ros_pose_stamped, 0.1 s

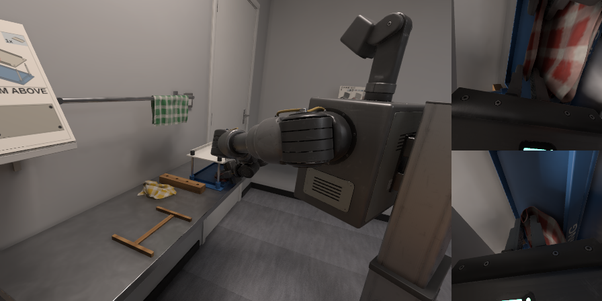R 745 -66 33, 68 58 -45, -39 -22 -89, 14. L 697 20 34, 87 21 -44, -40 -21 -89, 15. Base. Camera -193 667 487, 76 -58 -28, -59 -81 7
right_pose: {position: {x: 0.7454, y: -0.0661, z: 0.0334}, orientation: {x: -0.755, y: 0.391, z: -0.201, w: 0.486}}
right_gripper: {position: 0.0141}
left_pose: {position: {x: 0.6971, y: 0.0196, z: 0.0338}, orientation: {x: -0.696, y: 0.486, z: -0.349, w: 0.397}}
left_gripper: {position: 0.0153}
base: {forward: 0.0000, left: 0.0000, turn_left: 0.000}

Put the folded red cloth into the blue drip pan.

right_pose: {position: {x: 0.7472, y: -0.0706, z: 0.0333}, orientation: {x: -0.755, y: 0.391, z: -0.201, w: 0.486}}
right_gripper: {position: 0.0145}
left_pose: {position: {x: 0.6944, y: 0.0231, z: 0.0336}, orientation: {x: -0.696, y: 0.486, z: -0.348, w: 0.397}}
base: {forward: -0.0003, left: 0.0000, turn_left: 0.000}
